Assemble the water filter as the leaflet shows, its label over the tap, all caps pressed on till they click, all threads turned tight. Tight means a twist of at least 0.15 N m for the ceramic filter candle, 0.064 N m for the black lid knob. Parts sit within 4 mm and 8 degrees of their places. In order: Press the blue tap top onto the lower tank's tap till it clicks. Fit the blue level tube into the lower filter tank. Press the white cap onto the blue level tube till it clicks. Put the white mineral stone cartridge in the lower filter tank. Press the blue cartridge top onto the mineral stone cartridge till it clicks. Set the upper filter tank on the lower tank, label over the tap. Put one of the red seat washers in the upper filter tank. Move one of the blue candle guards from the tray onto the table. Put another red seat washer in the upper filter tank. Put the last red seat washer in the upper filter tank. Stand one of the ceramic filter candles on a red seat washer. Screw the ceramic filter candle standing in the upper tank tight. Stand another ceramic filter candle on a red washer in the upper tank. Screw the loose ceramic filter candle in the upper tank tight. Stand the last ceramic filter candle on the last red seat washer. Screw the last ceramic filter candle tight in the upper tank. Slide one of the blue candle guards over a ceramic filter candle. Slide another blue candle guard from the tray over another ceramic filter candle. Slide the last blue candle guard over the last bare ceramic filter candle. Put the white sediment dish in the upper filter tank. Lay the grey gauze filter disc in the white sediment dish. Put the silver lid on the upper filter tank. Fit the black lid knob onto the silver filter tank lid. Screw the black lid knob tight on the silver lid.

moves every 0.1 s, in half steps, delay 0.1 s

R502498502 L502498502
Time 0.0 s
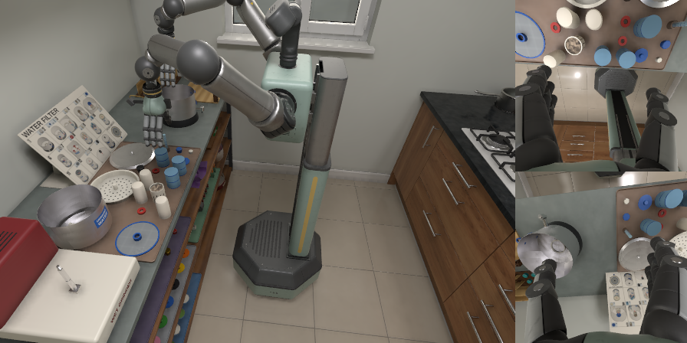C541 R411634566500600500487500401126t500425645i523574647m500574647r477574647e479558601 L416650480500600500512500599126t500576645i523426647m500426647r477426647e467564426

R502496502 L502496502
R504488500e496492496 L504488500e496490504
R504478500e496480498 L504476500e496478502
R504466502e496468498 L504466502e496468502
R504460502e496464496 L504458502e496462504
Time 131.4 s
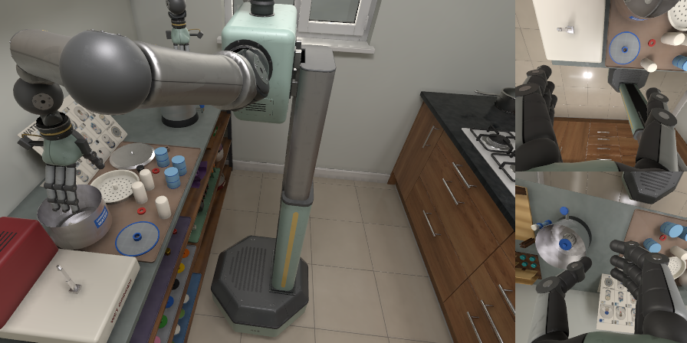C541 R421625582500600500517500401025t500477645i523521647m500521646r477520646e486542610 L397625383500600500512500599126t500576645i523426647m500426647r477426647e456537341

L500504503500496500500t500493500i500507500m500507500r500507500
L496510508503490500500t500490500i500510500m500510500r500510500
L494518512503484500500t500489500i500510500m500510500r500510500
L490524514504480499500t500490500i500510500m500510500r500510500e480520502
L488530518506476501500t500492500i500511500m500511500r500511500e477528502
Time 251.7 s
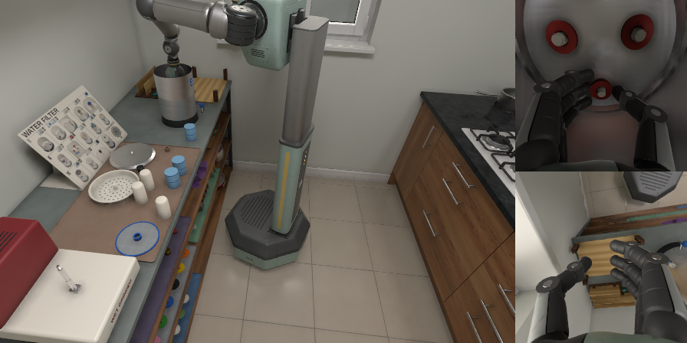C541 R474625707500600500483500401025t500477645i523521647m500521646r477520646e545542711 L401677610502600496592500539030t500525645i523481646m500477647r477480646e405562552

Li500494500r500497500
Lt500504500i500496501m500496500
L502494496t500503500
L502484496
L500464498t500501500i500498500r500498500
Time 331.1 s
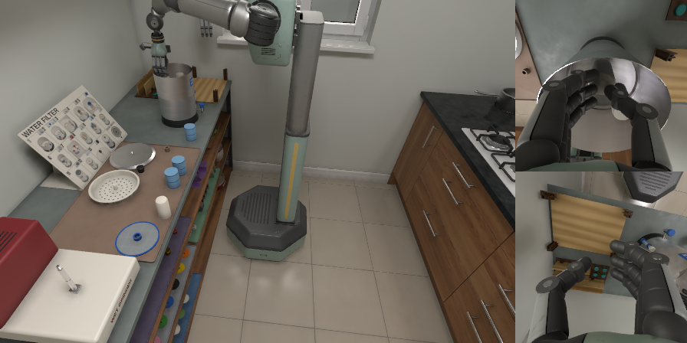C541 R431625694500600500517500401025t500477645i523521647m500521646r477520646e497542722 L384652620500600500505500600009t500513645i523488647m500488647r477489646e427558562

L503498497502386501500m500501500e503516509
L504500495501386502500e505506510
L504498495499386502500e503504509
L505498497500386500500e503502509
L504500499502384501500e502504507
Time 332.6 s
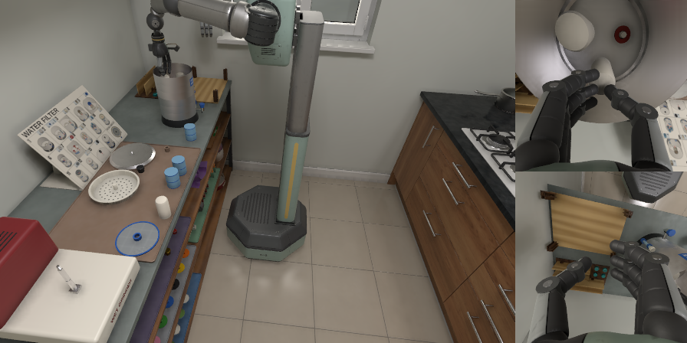C541 R431625694500600500517500401025t500477645i523521647m500521646r477520646e497542722 L384652621500600500507500400008t500513645i523488647m500489647r477489646e426560562

L504498495502386501500e504504507
L504500495502400501500e503498505
L501498496500426500500
L503504497500456500500
L505510497
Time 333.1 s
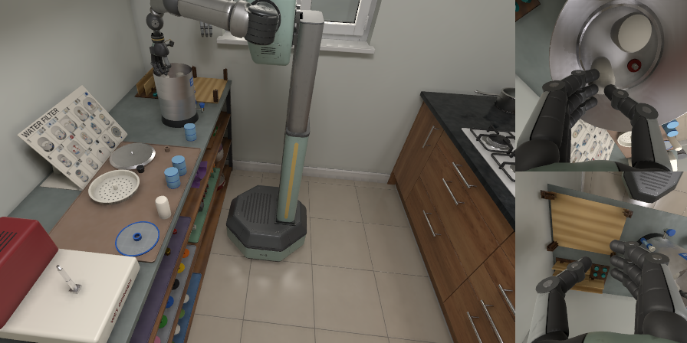C541 R431625694500600500517500401025t500477645i523521647m500521646r477520646e497542722 L384652621500600500585500448008t500513645i523488647m500489647r477489646e427561562

L504510495
L506512495500504500500
L506514495500528500500
L504514495500556500500
L504514495499584498500t500500499m500499501
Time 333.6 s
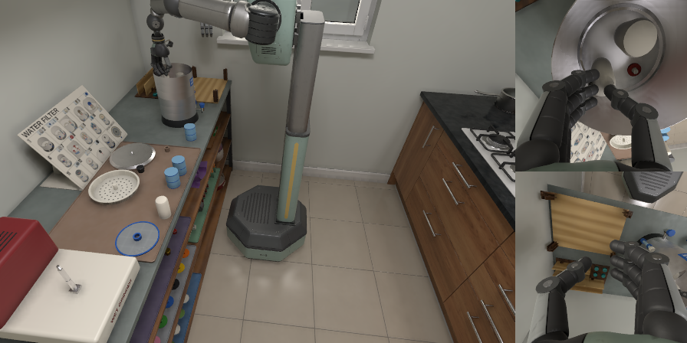C541 R431625694500600500517500401025t500477645i523521647m500521646r477520646e496542722 L384653621499600500585501447007t500513645i523489647m500489646r477489646e426561562

L503514497499608498500
L503514497498616499500e509480511
L504512495498618499500t500499500e510474509
L502512494498616499500t500497499i500502499m500499501r500501500
L502512494498616499500t500493497i500504498m500501500r500503499
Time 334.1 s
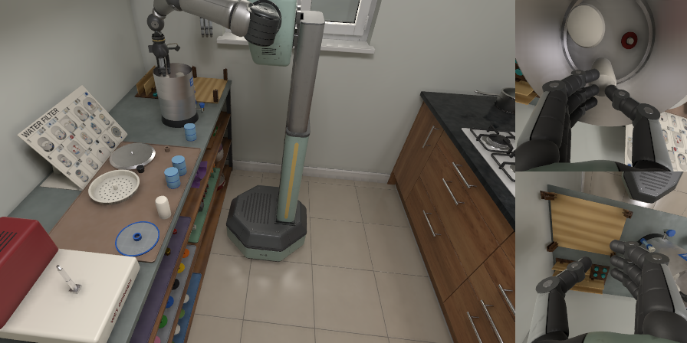C541 R431625694500600500517500401025t500477645i523521647m500521646r477520646e496542722 L384653621499600500507500400007t500514645i523488647m500490645r477489646e428555563

L502512494501612498500t500488495i500506497m500504499r500506498e502504507
L502512494499612498500t500486495i500506498m500505499r500506498e499514504
L501512496498612499500t500487494r500505498e501510504
L504512499500614500500t500489496r500502499e500512506
L508510500501616498500t500493497i500500501e500510506
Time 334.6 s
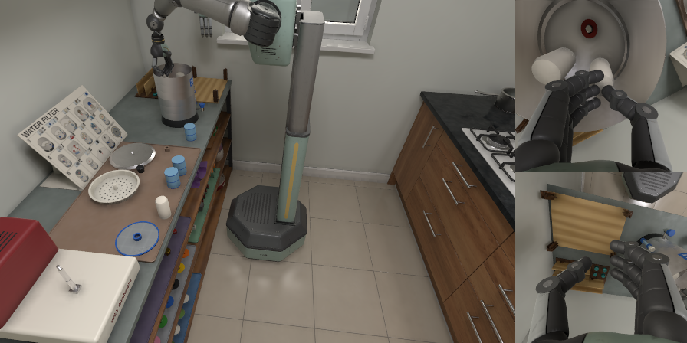C541 R431625693500600500517500401025t500477645i523521647m500521646r477520646e496542722 L384653620499600499417499444000t500509643i523495644m500491644r477494644e429552564

L505508497499614498500t500499500i500498501m500500501r500498501e502508507
L505508497498614499500t500502502i500496502m500499502r500497502e502508507
L506508495498612499500t500503502i500496501m500498502r500496502e501510504
L506508495499614498500t500504502i500496501m500497502r500496501e502508507
L506510495499614498500t500504502e502508507
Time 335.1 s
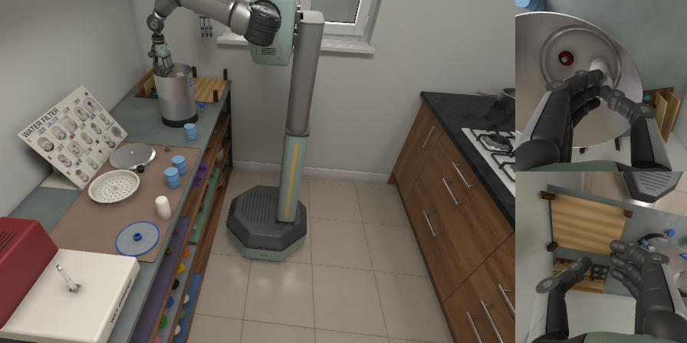C541 R431625694500600500517500401025t500477645i523521647m500521646r477520646e497542722 L384654621499600500410499544000t500507642i523493646m500493644r477493645e429552564

L505510497498612499500t500505502m500497502e502508507
L506510495498614499500i500499500e501508504
L504510495499612498500e501508504
L503510497499614498500e501510504
L503510497499612498500t500502502e502510507
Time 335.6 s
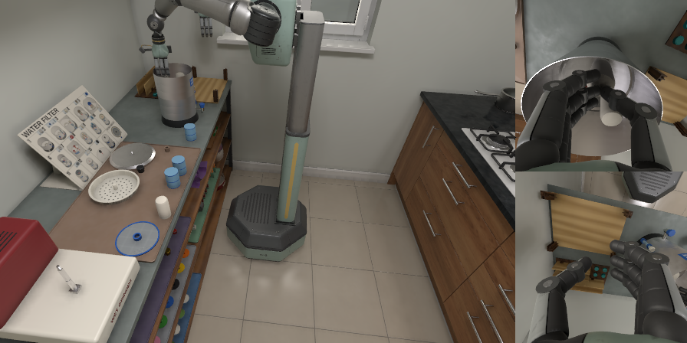C541 R431625694500600500517500401025t500477645i523521647m500521646r477520646e496542722 L384654620499600500494500600000t500508642i523490646m500493644r477490646e429552564

L503510497498612499500i500501500m500498502r500501500e501510504
L503510497498608499500t500501501e502508507
L503510497499596498500e502508507
L503510497501576498500t500503501m500497501e502504507
L503510497500542500500t500503502i500499500r500499500e503502505
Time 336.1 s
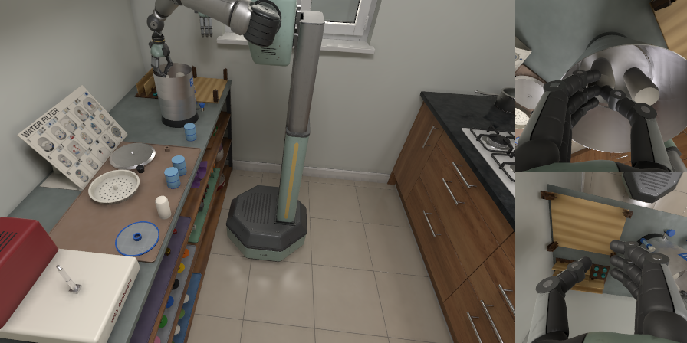C541 R431625694500600500517500401025t500477645i523521647m500521646r477520646e496542722 L384654621499600500581501559000t500508642i523491646m500493645r477491646e429551564

L503510497500516500500t500504502
Lm500497502
hold
Lt500502502i500501500m500498502r500501500
L503500497
L503494497500498500500
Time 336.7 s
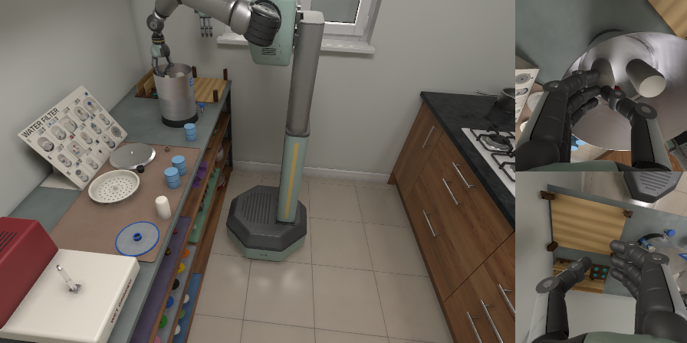C541 R431625694500600500517500401025t500477645i523521647m500521646r477520646e496542722 L384654621499600500590500544000t500508642i523490646m500493644r477490646e429550564

L501494496500476500500
L504494495500448500500t500502500i500499500r500499500
L506496495499420502500t500504501i500498501m500498501r500498501
L504498495499404502500
L504500495502396501500m500498500
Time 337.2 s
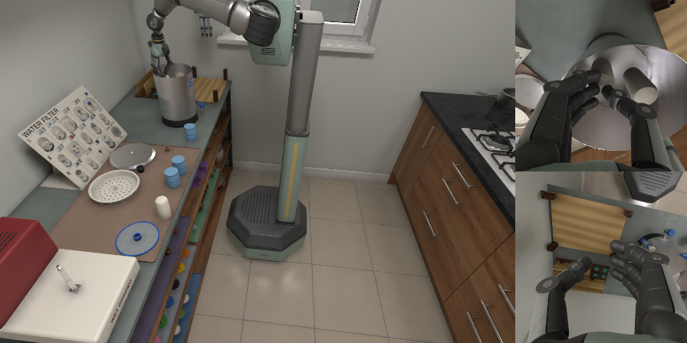C541 R431625694500600500517500401025t500477645i523521647m500521646r477520646e497542722 L384653621499600500568501573002t500510644i523490646m500491646r477490646e428552563

L503500497502394501500i500499500
L503500497500396500500
L505498497500396500500
L505498497499396502500e502520509
L505498497499396502500e503508509
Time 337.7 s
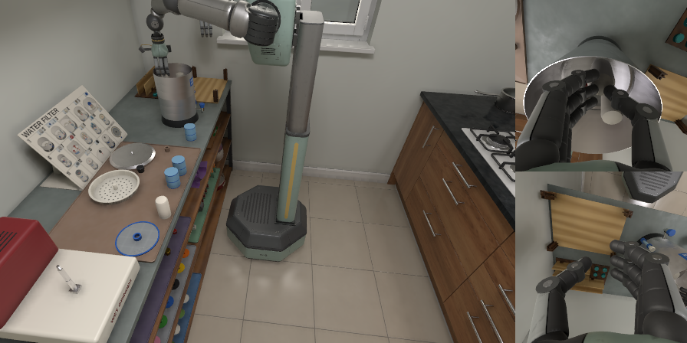C541 R431625694500600500517500401025t500477645i523521647m500521646r477520646e497542722 L384653620500600500475500597007t500513645i523489647m500489646r477489647e426559562

L505498497500396500500e503504509
L503498497502394501500e502508507
L503500497499394502500e502504507
L504500495499394502500e505500510
L505498497500394500500e503504509
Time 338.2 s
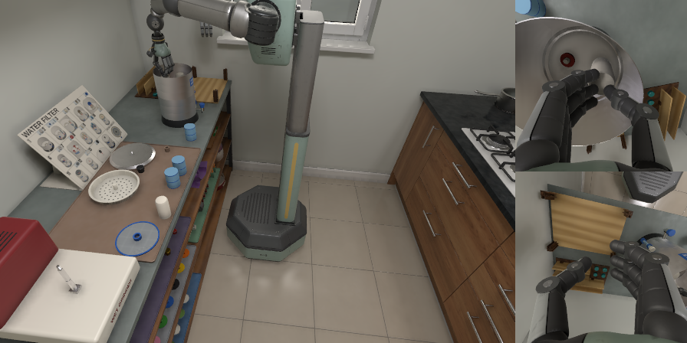C541 R431625694500600500517500401025t500477645i523521647m500521646r477520646e497542722 L384653620500600500405500531007t500513645i523488647m500489646r477489647e426560562

L503498497502396501500e502504507
L503498497501394502500e502508507
L503498497499396502500e503508509
L503498497500396500500e503506509
L503498497502396501500e504500507
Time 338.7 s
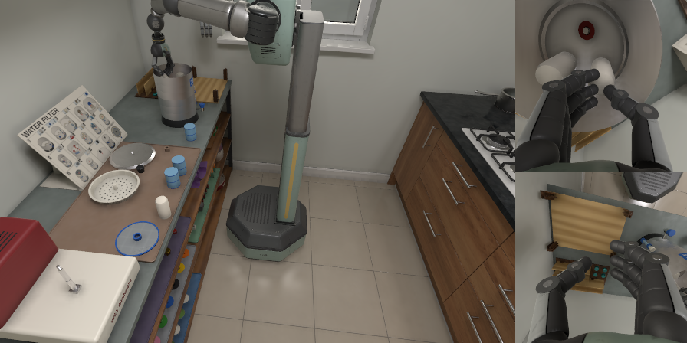C541 R431625694500600500517500401025t500477645i523521647m500521646r477520646e497542722 L384653621499600499423499436007t500513645i523488647m500489646r477489647e426560562

L503498497502396501500e504500507
L503498497500398500500e503506509
L503498497499412502500e503506509
L503500497499432502500
L503504497500462500500
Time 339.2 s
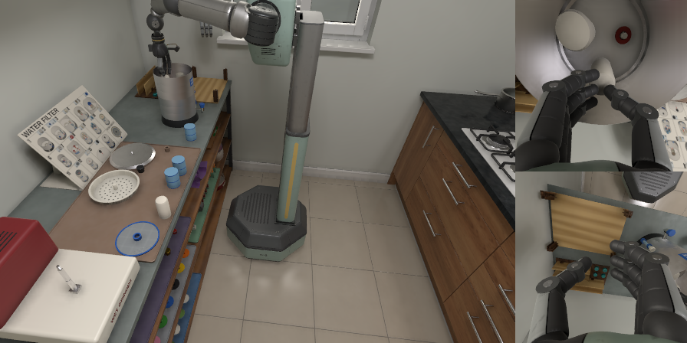C541 R431625694500600500517500401025t500477645i523521647m500521646r477520646e497542722 L384653621499600499506499400007t500513645i523488647m500489646r477489647e427560562

L504510495
L504512495
L504514495500506500500m500499501
L504516495500530500500
L504516495500560500500e505490506
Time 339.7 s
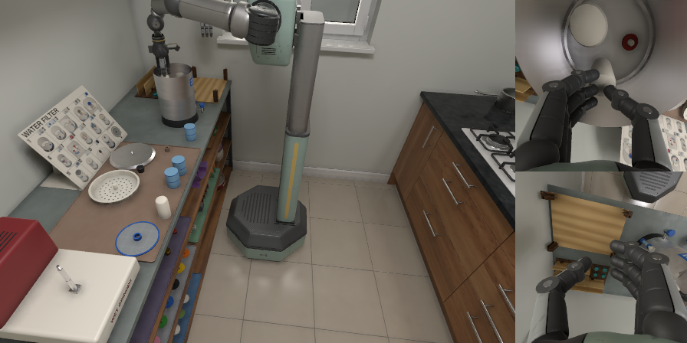C541 R431625694500600500517500401025t500477645i523521647m500521646r477520646e497542722 L384653621499600500522500402006t500513644i523488647m500489646r477489647e427562563

L504516495501586498500m500499502e506490508
L504516495499604498500t500500501
L501516496498612499500
L501516496498618499500t500500501m500498502
L501516496501616498500t500500501
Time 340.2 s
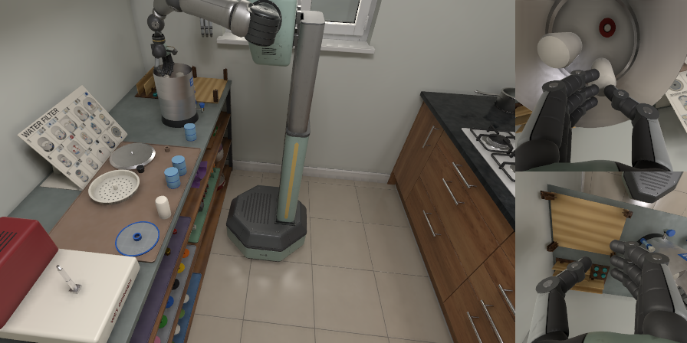C541 R431625694500600500517500401025t500477645i523521647m500521646r477520646e496542722 L384653621499600500445499417006t500513645i523488647m500490646r477489647e428556563

L501516496501614498500m500497503e504496507
L501516496499614498500e502506507
L501516498498612499500e502508507
L502516499498612499500t500501501e501510504
L503516497498614499500e499510502
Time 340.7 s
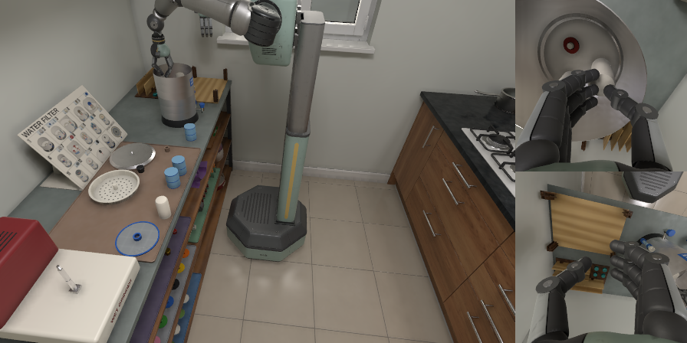C541 R431625694500600500517500401025t500477645i523521647m500521646r477520646e496542722 L384653620499600500400499506007t500513645i523488647m500489646r477489647e429552564

L501516496501614498500e499512504
L501516496501614498500m500496503e499514504
L503516497498614499500e499516504
L503516497498614499500e500514506
L503516497498614499500e501508504
